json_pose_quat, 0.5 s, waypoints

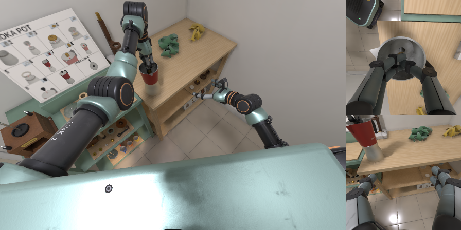R 524 -230 916, 78 44 -45, 49 -87 -1, 118, tips 0 -68 145, 12 67 146, -12 67 146. L 663 56 969, 0 0 -100, 81 58 0, 0, tips 0 0 142, 12 -2 144, -12 -1 144. Base. Camera 119 -9 1429, 46 -6 -88, -13 -99 0
{"right": {"position": [0.524, -0.230, 0.916], "rotation": [0.135, -0.826, -0.214, -0.504], "gripper": 0.118, "thumb": [0.000, -0.068, 0.145], "index": [0.012, 0.067, 0.146], "middle": [-0.012, 0.067, 0.146]}, "left": {"position": [0.663, 0.056, 0.969], "rotation": [0.000, -0.458, -0.889, -0.002], "gripper": 0.000, "thumb": [0.000, 0.000, 0.142], "index": [0.012, -0.002, 0.144], "middle": [-0.012, -0.001, 0.144]}, "base": [0.000, 0.000, 0.000]}

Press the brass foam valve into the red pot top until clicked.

{"right": {"position": [0.523, -0.231, 0.916], "rotation": [0.135, -0.825, -0.214, -0.505], "thumb": [0.000, -0.069, 0.145], "index": [0.012, 0.067, 0.147]}, "left": {"position": [0.661, 0.055, 0.971], "rotation": [-0.002, -0.461, -0.887, -0.003], "gripper": 0.027, "thumb": [0.000, 0.023, 0.145], "index": [0.012, -0.021, 0.146], "middle": [-0.012, -0.021, 0.146]}}
